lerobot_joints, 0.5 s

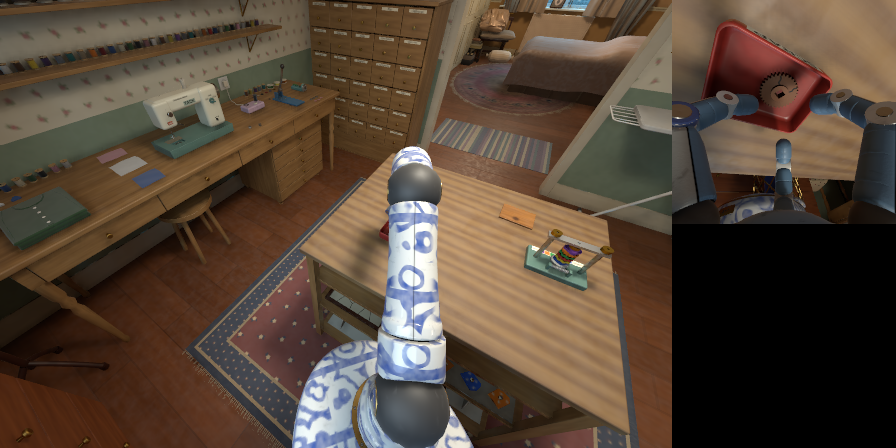R joints 21 52 -10 67 -3 67 117, 549 -285 65, -16 -12 -98, -78 -60 20, 56, tips 0 -36 138, 31 18 138, -32 18 137. Torso joints 510. Base. Camera 18 129 719, 67 -19 -72, -28 -96 0
{"j1.pos": 20.6, "j2.pos": 51.7, "j3.pos": -9.5, "j4.pos": 67.3, "j5.pos": -3.1, "j6.pos": 66.5, "j7.pos": 117.0, "grip.pos": 39, "thumb_x.pos": 0.0, "thumb_y.pos": -35.7, "thumb_z.pos": 137.6, "index_x.pos": 31.0, "index_y.pos": 17.9, "index_z.pos": 137.8, "middle_x.pos": -31.8, "middle_y.pos": 17.8, "middle_z.pos": 137.4, "t1.pos": 509.7, "forward.pos": 0.0, "left.pos": 0.0, "turn_left.pos": 0.0}

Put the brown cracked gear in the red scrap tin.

{"j1.pos": 25.9, "j2.pos": 33.8, "j3.pos": -5.0, "j4.pos": 79.8, "j5.pos": 0.8, "j6.pos": 67.9, "j7.pos": 111.8, "grip.pos": 56, "thumb_x.pos": 0.0, "thumb_y.pos": -46.7, "thumb_z.pos": 146.6, "index_x.pos": 42.0, "index_y.pos": 23.9, "index_z.pos": 146.8, "middle_x.pos": -41.8, "middle_y.pos": 23.8, "middle_z.pos": 146.4, "t1.pos": 509.6, "forward.pos": 0.1, "left.pos": 0.1, "turn_left.pos": 0.0}
